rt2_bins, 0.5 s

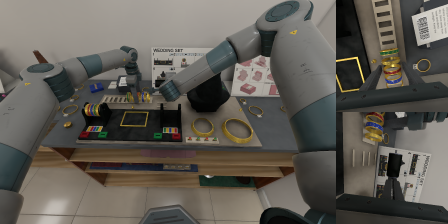R 741 -89 149, 87 -12 -47, 47 -6 88, 4. L 773 115 48, 0 0 -100, 99 -14 0, 74. Base. Head -6 46. Camera 138 -8 549, 69 -8 -72, -11 -99 0

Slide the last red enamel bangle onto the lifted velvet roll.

0 128 128 128 128 128 128 254 128 129 128 128 128 128 108 128 128 128 128 128
